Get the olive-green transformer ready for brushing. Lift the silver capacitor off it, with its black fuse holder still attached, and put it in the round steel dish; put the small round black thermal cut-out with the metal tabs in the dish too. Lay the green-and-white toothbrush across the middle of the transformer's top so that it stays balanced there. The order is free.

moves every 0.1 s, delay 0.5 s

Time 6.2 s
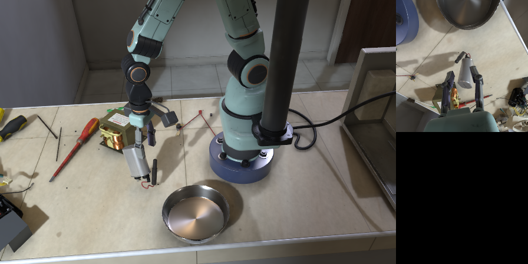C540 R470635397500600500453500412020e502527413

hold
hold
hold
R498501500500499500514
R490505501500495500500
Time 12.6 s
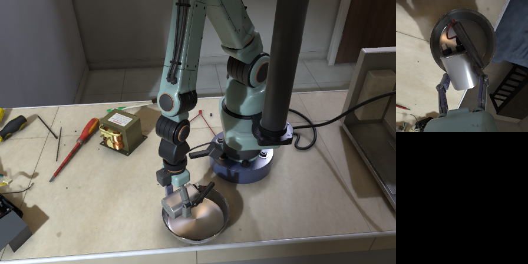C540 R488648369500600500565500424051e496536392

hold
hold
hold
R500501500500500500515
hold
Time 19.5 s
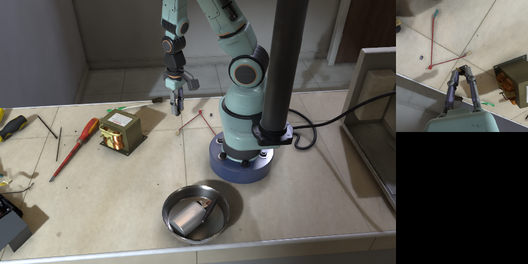C540 R481649459500600500438500422014e488534439

R480490436501500497500
R476494434503500500500
R478498433503500504500
R484500431502500505500
R496500430501500505500
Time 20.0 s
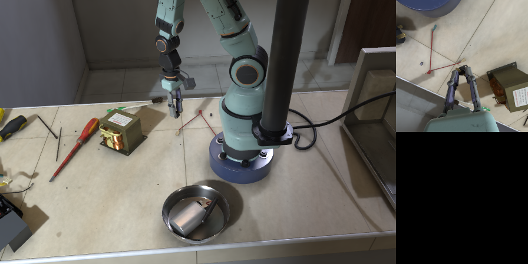C540 R480645450507600497438501422014e490532434

R507500430501500503500
R519500433501500501500
R527501435
R532503438501501500500
R533508442500501501500
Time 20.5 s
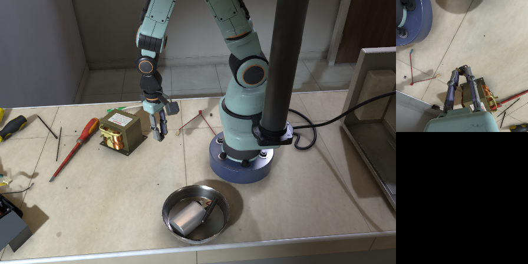C540 R472643422505600500438503422014e493530420

R528517452499501502500
R522527465497500503500
R512532480
R506533492
R501527498
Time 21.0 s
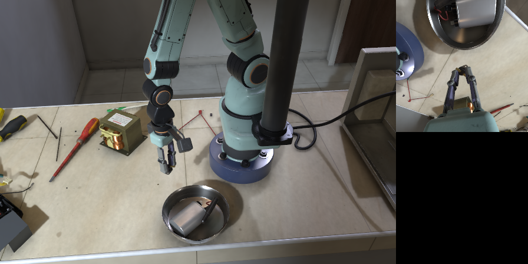C540 R482644392503600503438504422014e498530406

R500520500
R499511500
hold
hold
hold
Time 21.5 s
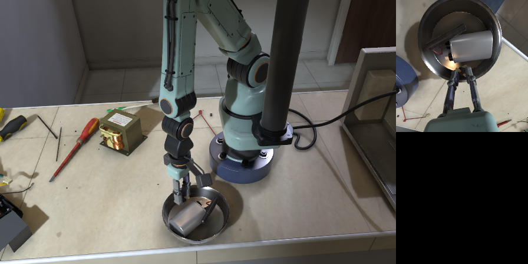C540 R487655382500600500438500422014e492537395

R500500500500500500510
hold
hold
hold
R500498500
R500486500
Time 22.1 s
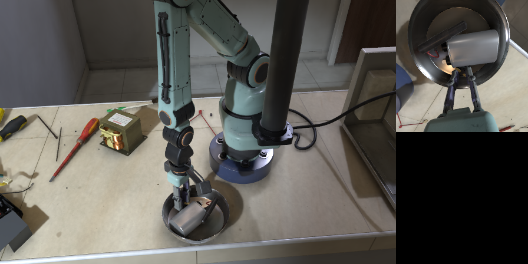C540 R487659382500600500438500422014e487541391

R500472501
R497457504500495500500
R492450510500490500503
R481455522500486500500
R471465534500485500505
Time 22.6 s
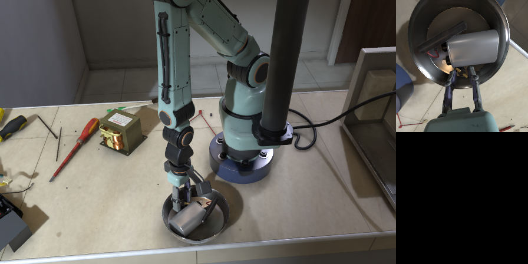C540 R487659382500600500438500422025e487541391

R462479545500484500500
R459489550500484500500
R459497555501484500500
R462500558501484500503
R466500561501484500500
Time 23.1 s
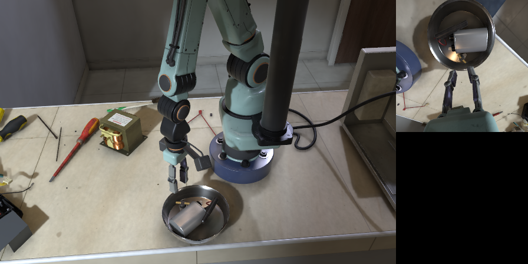C540 R484641387500600500447500415029e502528408

R470500562500485500500
R474500564500486500500
R477500565500487500500
R479500566501487501500
R481500566501487501503
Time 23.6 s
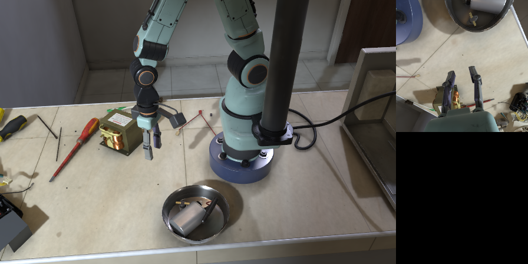C540 R467637409500600500467500406033e498528417

R482500567501487501500
R482500567500487500505
R482502567500487500500
R483504567500487500500
R483509566501486500500
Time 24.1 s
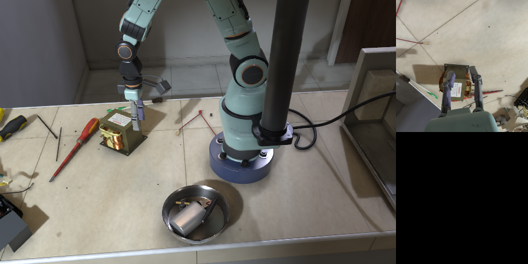C540 R457637436500600500487500401033e491531425

R484515564501484500500
R486525556500484500500
R489533546500486500503
R493534530500489500500
R495529516501492501500
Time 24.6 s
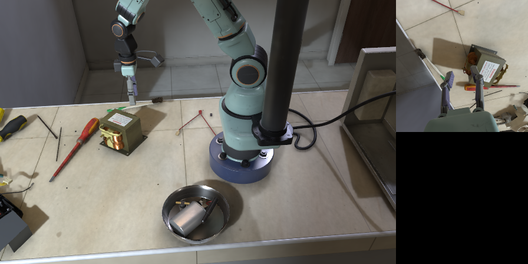C540 R450638465500600499506499400038e482538437

R498518506
R499509501
R500502500500500500500
hold
hold
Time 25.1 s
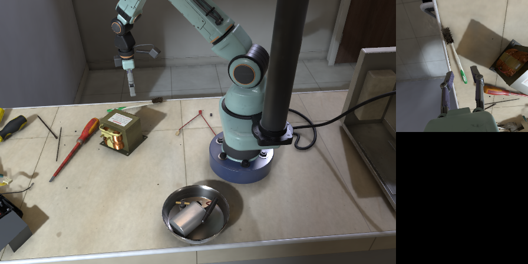C540 R445649485501600499526499403041e472552449

hold
hold
R500508500500501500492
R499516500500501500489
R500522501
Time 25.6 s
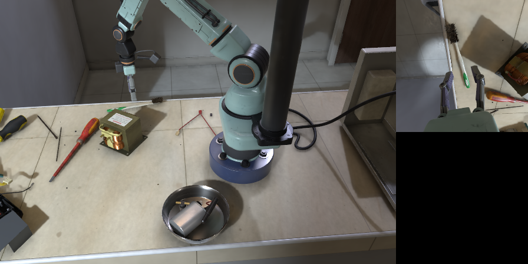C540 R445653486500600500528500404041e472553449

R500521501500501500500
R500519501
R500516500
R500511499
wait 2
R500500500500500500470
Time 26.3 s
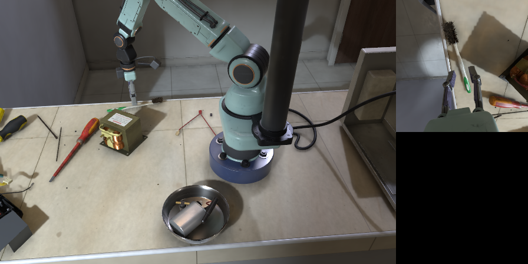C540 R445659486500600500527500404030e469557451

hold
hold
hold
hold
hold
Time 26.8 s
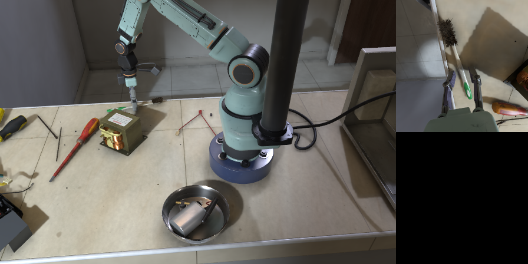C540 R445663486500600500527500404030e468560452

R499497500
R499486500
R499471500
R500456500
R500448500
R501452500
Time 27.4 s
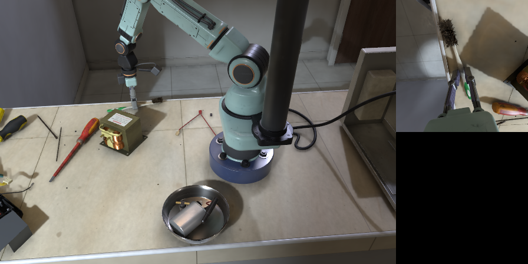C540 R445663486500600500527500404012e468560452

R501463500
R500479500
hold
hold
R500500500
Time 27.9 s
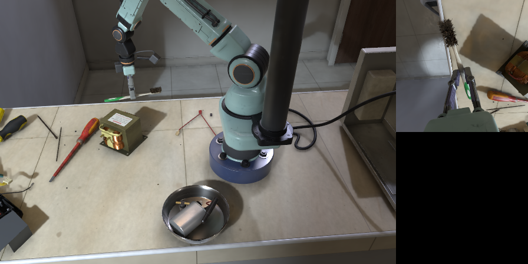C540 R444648486500600500527500404012e474549448

hold
R500499499500499500500
R500495493500496500500
R499489484500491500500e502491485
R499485473500485500500
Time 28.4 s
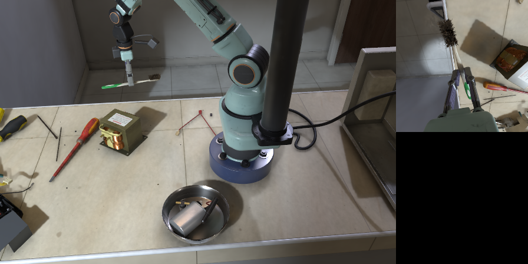C540 R444641486500600500527500404012e476546447

R498483464500481500500
R498485456500478500500
R498489452500477500500
R498494448500477500500
R498498446500478500500
R498502446500478500500
R498506449500478500500
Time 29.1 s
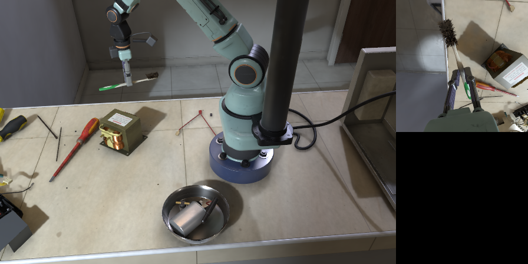C540 R444636477500600500543500410012e479541438

R498511459499478500500
R498514471499479500500
R499516484500484500500
R500516492500489500500
R500515498500494500500
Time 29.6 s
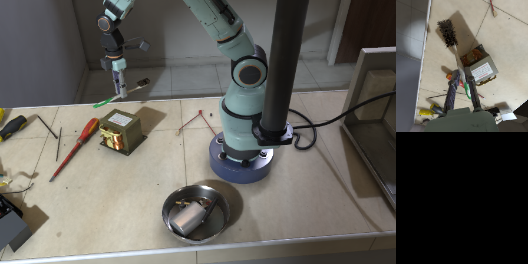C540 R443634455500600500570500429012e482536427

R501513499
R500509500
hold
hold
hold
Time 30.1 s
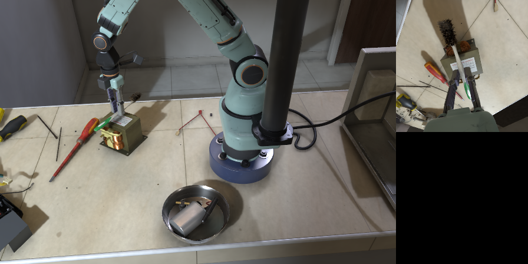C540 R442640445500600500586500449012e479538423

R500500500500500500518
hold
hold
hold
hold
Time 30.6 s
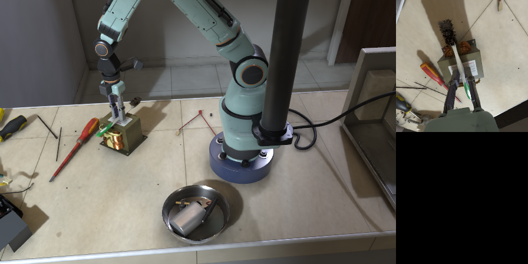C540 R442643445500600500587500450012e478540423

hold
R500495500
R500485500
R500471501500500500525
R500458501
R500452500500500500540
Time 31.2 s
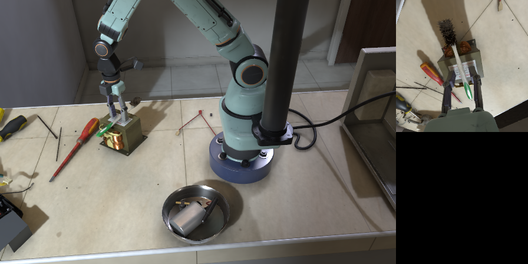C540 R442643445500600500587500450030e478540423

R500452499500500500539
R500460499500500500532
R500469500
R500480501
hold
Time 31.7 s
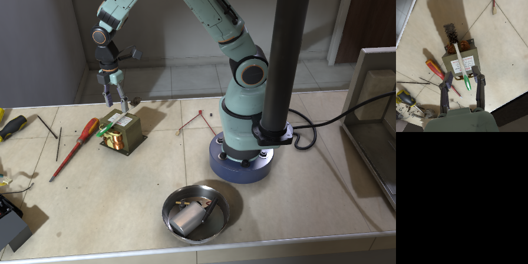C540 R442633445500600500587500450051e483536423

R500497500
hold
hold
hold
hold
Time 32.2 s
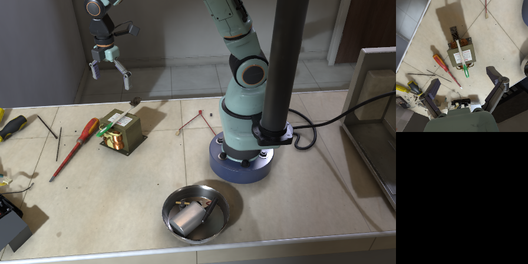C540 R442618445500600500587500450092e493529423

hold
hold
hold
hold
hold
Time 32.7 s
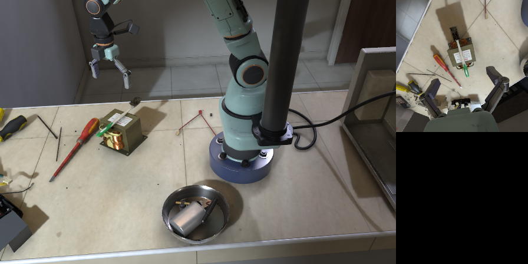C540 R442618445500600500587500450092e493529423

hold
hold
hold
hold
hold
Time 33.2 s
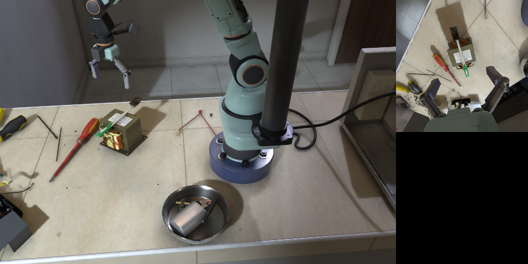C540 R442618445500600500587500450092e493529423

done
